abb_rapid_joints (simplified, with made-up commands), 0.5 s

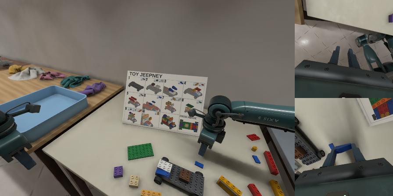R joints 91 61 -101 116 -95 81 8, 403 -264 54, 0 -1 -100, 73 -68 1, 47. L joints 112 80 -105 127 97 -93 15, 340 326 149, 0 0 -100, -53 -85 0, 26. Torso joints 289. Base. Camera 119 -7 488, 84 -7 -53, -8 -100 0
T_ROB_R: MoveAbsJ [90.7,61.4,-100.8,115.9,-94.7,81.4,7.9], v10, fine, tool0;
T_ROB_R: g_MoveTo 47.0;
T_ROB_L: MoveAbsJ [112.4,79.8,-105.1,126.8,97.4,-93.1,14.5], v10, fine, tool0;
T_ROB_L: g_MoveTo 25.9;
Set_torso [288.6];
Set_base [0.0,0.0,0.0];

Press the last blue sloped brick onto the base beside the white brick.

T_ROB_R: MoveAbsJ [92.7,54.1,-101.4,119.1,-93.7,81.8,-18.4], v150, fine, tool0;
T_ROB_R: g_MoveTo 37.2;
Set_base [0.1,0.0,0.0];
